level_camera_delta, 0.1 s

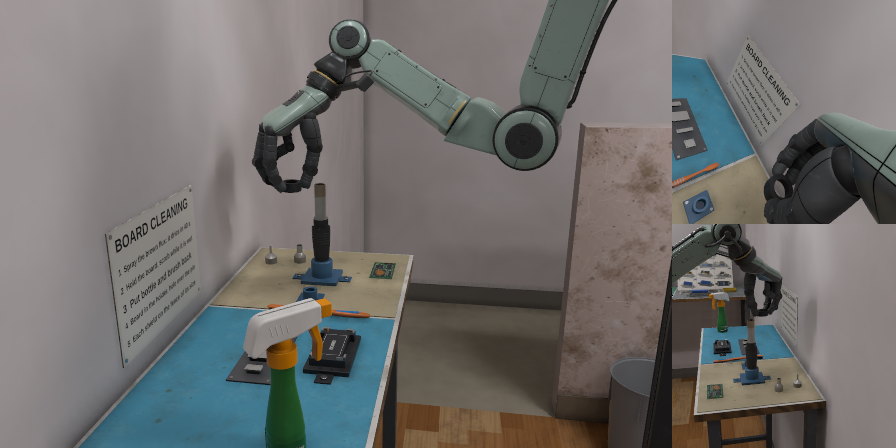R -85 250 1069, -1 100 1, -95 0 -33, 28, tips 20 30 149, 31 77 150, 8 77 150, -14 52 67. Camera 457, 0 30 95, 100 2 0

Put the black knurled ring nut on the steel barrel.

R522482516499477499485t501509498i499496499m500495498r500499500
